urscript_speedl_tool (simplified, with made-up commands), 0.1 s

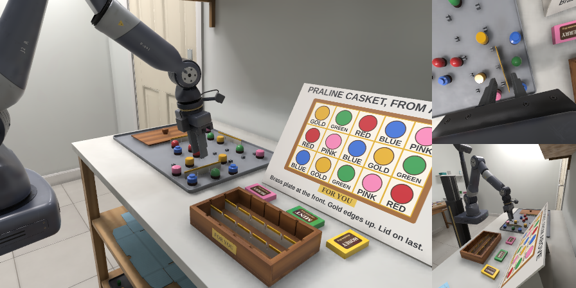R -46 313 807, 15 98 11, 61 -1 -79, 33. Base. Camera 393, 0 34 94, 100 -1 0

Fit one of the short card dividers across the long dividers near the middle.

speedl(in_tool([-0.007, 0.005, 0.094, 0.00, 0.00, 0.00]), a=5)
rq_move(225)
set_base([0.000, 0.000, 0.00])
